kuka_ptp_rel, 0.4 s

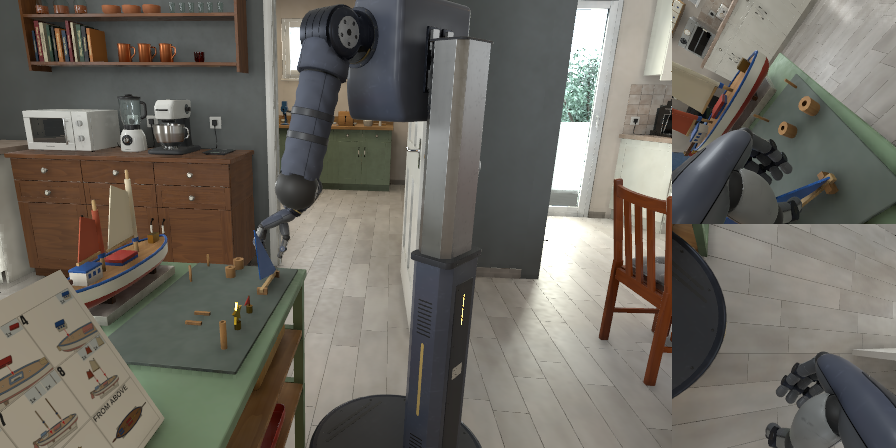R joints -14 9 -1 37 -1 -20 2, 88 -339 577, -56 -15 -81, 83 -6 -56, 31, tips 15 24 124, 21 70 125, 4 70 125, -12 70 122, -28 73 110. L joints -1 19 -48 97 -26 -93 81, 348 180 838, -15 20 -97, -81 -59 0, 28, tips 15 -26 124, 21 -68 125, 5 -69 125, -12 -69 122, -28 -71 109. Torso joints 907. Base. Camera -662 956 1286, 67 -69 -27, -72 -70 1

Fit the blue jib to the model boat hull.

R: PTP_REL {A1 -0.03, A2 -0.01, A3 0.01, A4 0.07, A5 -0.03, A6 -0.03, A7 0.02}
R: GRIP(31.1)
L: PTP_REL {A1 -0.24, A2 -0.08, A3 -0.18, A4 -1.55, A5 -0.51, A6 1.03, A7 0.72}
L: GRIP(27.9)
